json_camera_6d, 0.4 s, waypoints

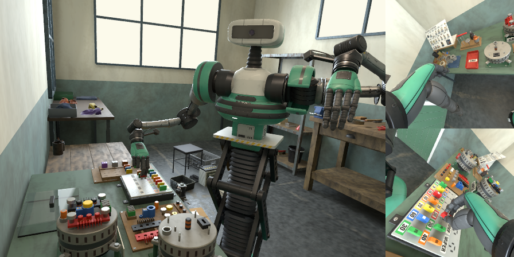R -225 199 1207, -4 99 15, 43 15 -89, 2, tips 15 39 124, 24 56 125, 6 55 125, -10 43 56, -22 42 51. L 362 -21 703, -6 97 22, 49 -16 86, 96, tips 15 12 123, 21 -106 124, 4 -106 125, -13 -107 122, -28 -104 102. Base. Camera 554, 6 -97 -22
{"right": {"position": [-0.225, 0.199, 1.207], "rotation": [0.903, -0.032, 0.428, 0.428, 0.152, -0.891], "gripper": 0.002, "thumb": [0.015, 0.039, 0.124], "index": [0.024, 0.056, 0.125], "middle": [0.006, 0.055, 0.125], "ring": [-0.010, 0.043, 0.056], "little": [-0.022, 0.042, 0.051]}, "left": {"position": [0.362, -0.021, 0.703], "rotation": [-0.871, -0.163, 0.464, 0.488, -0.164, 0.858], "gripper": 0.096, "thumb": [0.015, 0.012, 0.123], "index": [0.021, -0.106, 0.124], "middle": [0.004, -0.106, 0.125], "ring": [-0.013, -0.107, 0.122], "little": [-0.028, -0.104, 0.102]}, "base": [0.000, 0.000, 0.000]}

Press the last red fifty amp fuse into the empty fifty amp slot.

{"right": {"position": [-0.225, 0.205, 1.208], "rotation": [0.896, -0.041, 0.442, 0.443, 0.163, -0.882], "gripper": 0.000, "thumb": [0.023, 0.087, 0.090], "index": [0.018, 0.030, 0.111], "middle": [0.004, 0.029, 0.108], "ring": [-0.010, 0.043, 0.056], "little": [-0.022, 0.042, 0.051]}, "left": {"position": [0.362, -0.020, 0.703], "rotation": [-0.871, -0.163, 0.464, 0.488, -0.164, 0.857], "gripper": 0.096, "thumb": [0.015, 0.012, 0.123], "index": [0.021, -0.106, 0.124], "middle": [0.004, -0.106, 0.125], "ring": [-0.013, -0.107, 0.122], "little": [-0.028, -0.104, 0.102]}, "base": [0.000, 0.000, 0.000]}
